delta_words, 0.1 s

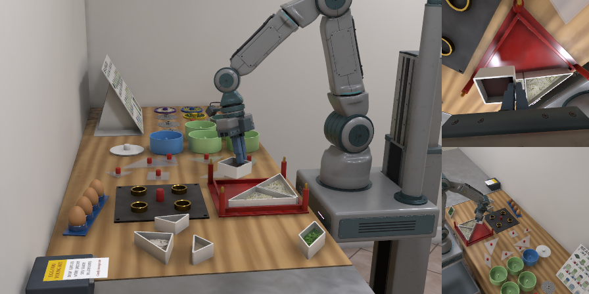R 67 490 1474, 20 97 -17, 63 1 78, 3. Base. Camera 609, 1 30 96, 100 -2 0

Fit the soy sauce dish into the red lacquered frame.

R right 9 down 29 away 15 ccw 2 tipright 1 close 3 B500500500
